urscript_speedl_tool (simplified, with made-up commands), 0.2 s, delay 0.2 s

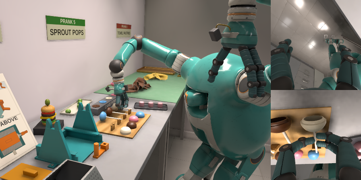R -56 405 1117, 17 98 -6, 32 0 95, 1, tips 0 -11 129, 12 8 130, -12 8 130. L 242 117 533, 0 100 0, -35 0 94, 126, tips 0 75 145, 12 -74 147, -12 -74 147. Base. Camera 1283, 1 26 97, 100 -3 0

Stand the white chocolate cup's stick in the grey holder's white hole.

right: speedl(in_tool([0.002, 0.011, -0.071, -0.03, 0.20, 0.05]), a=5)
right: rq_move(255)
right: set_thumb([0.000, 0.000, 0.000])
right: set_index([0.000, 0.000, 0.000])
right: set_middle([0.000, 0.000, 0.000])
left: speedl(in_tool([0.000, 0.000, 0.000, 0.00, 0.00, 0.00]), a=5)
left: rq_move(0)
left: set_thumb([0.000, 0.000, 0.000])
left: set_index([0.000, 0.000, 0.000])
left: set_middle([0.000, 0.000, 0.000])
set_base([0.000, 0.000, 0.00])
